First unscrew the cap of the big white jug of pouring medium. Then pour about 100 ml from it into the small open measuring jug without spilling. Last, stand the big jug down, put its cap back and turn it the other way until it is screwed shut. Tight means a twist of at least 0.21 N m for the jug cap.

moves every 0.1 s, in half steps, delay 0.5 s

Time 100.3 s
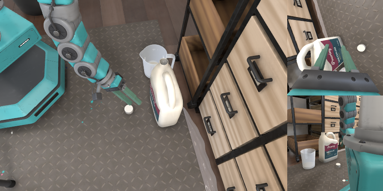C563 R488682332556579475424561524041e447568363

R483548519522516529500
R485548515524518527500
R489548513524518525500
R490544507519514521500
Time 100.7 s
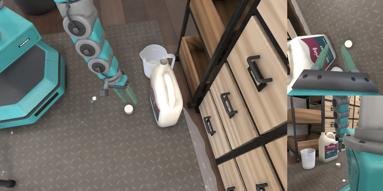C563 R483693339532592479413537531041e452569366

R496536504515510515500
R496522502508506507500
hold
hold
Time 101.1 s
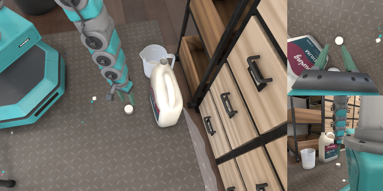C563 R479704343510599492412512546041e459575356

hold
R500514500500500500517
R500526500
R500538500
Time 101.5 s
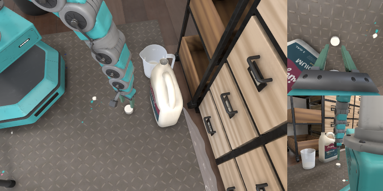C563 R479710344500600500415500553041e463582347

R500544500
R498548500
R500544500
R500538500
